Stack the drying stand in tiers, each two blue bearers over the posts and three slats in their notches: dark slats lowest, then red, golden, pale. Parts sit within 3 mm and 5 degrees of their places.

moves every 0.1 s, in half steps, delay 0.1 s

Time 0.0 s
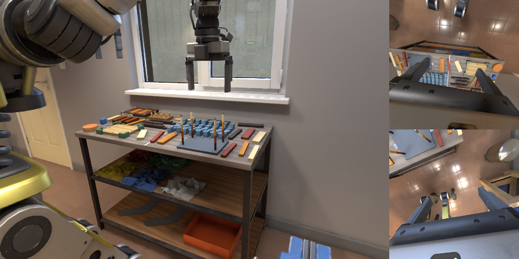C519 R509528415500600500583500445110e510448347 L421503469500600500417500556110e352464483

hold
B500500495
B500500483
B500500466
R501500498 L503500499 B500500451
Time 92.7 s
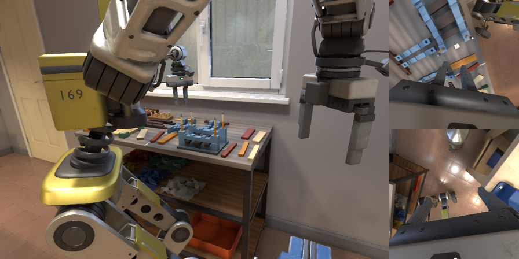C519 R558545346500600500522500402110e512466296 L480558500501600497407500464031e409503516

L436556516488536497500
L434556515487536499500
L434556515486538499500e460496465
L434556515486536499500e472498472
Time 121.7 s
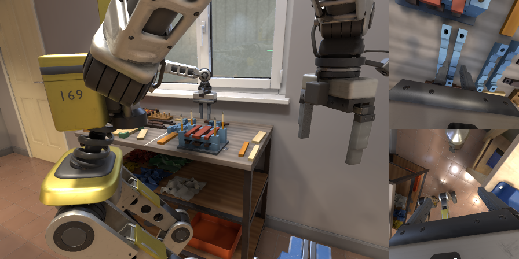C519 R558545346500600500522500402110e512466296 L510582528499600499411500545029e440510525

L500526504
L499512502
L500504500
L500502500
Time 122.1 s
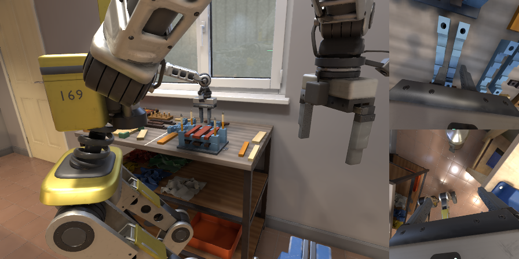C519 R558545346500600500522500402110e512466296 L510589530500600500411500545029e441511525

hold
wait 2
L500512500
L501524498
L501536498e514504501
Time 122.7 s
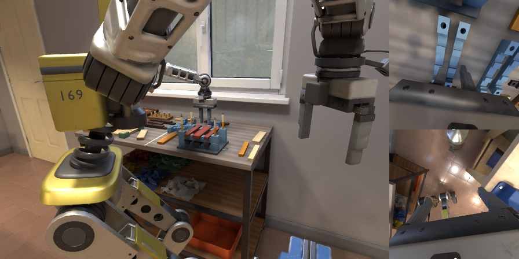C519 R558545346500600500522500402110e512466296 L510590530500600500411500545029e442512525

L500538500500502500500e517504500
L500530500
L498520499
L500510500
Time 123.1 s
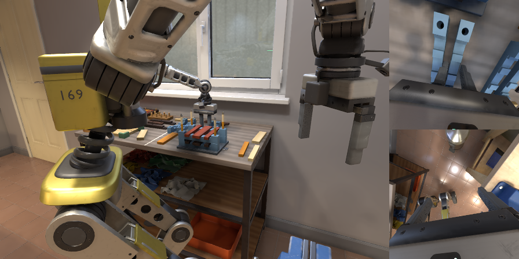C519 R558545346500600500522500402110e512466296 L510597530500600500411500546029e444513525

L500504500
hold
L500500500500500500471
hold
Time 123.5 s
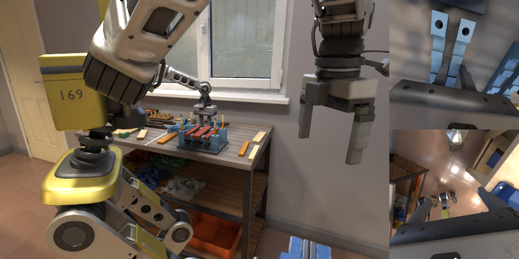C519 R558545346500600500522500402110e512466296 L510598530500600500411500546029e445513525

hold
hold
L500498500
L500488500
L500474500
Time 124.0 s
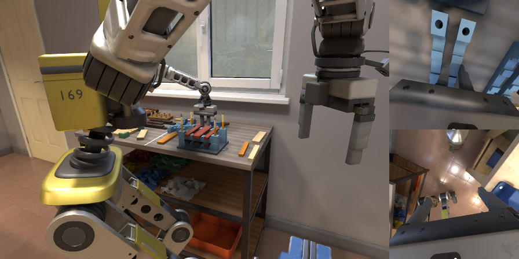C519 R558545346500600500522500402110e512466296 L510598530500600500411500546021e445513525

L501452498500496500500
L500432496500494500500
L500416489500488500500
L500412483500480500500
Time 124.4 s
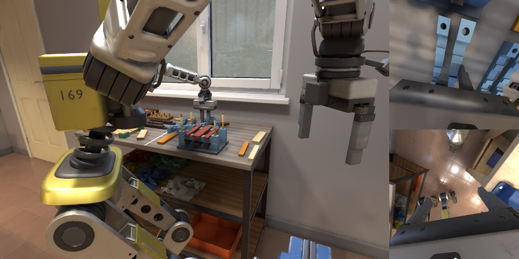C519 R558545346500600500522500402110e512466296 L510589530500600500410500544021e442511525

L501416477500472500500
L500420472500466500500
L501422470498464499500
L501426470499464502500
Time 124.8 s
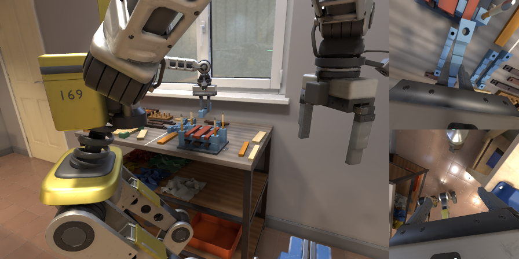C519 R558545346500600500522500402110e512466296 L510571525500600501403500526021e438508525

L500438468499462502500
L500452468500462500500
L499470470500462500500
L502486468500464500500
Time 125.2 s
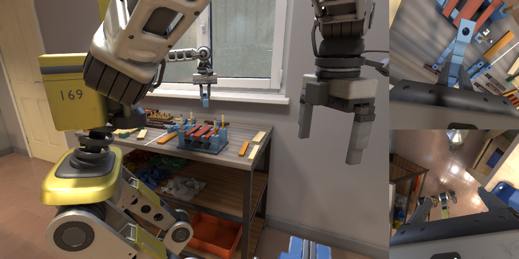C519 R558545346500600500522500402110e512466296 L510557518500600500400500498021e438506525

L502496468500464500500
L499498470500462500500
L499500470498462499500
L502500468498464499500
